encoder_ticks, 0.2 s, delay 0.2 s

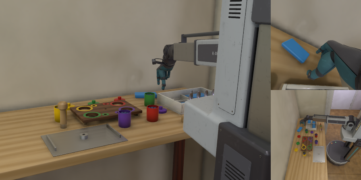R joints 2 83 200 -4 -44 6, 844 -21 73, 4 0 -100, 99 -11 4, 44, tips 15 4 122, 15 90 122, 6 36 86, -8 30 76, -18 32 69. Torso joints 713. Base. Camera -598 592 464, 92 -30 -26, -31 -95 2
2071,2991,200,2005,1549,2115,44,15,4,122,15,90,122,6,36,86,-8,30,76,-18,32,69,713,0,0,2048

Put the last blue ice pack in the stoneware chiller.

1994,2974,241,1869,1542,2339,43,15,5,122,15,89,122,6,37,86,-9,31,78,-18,33,71,713,0,0,2048
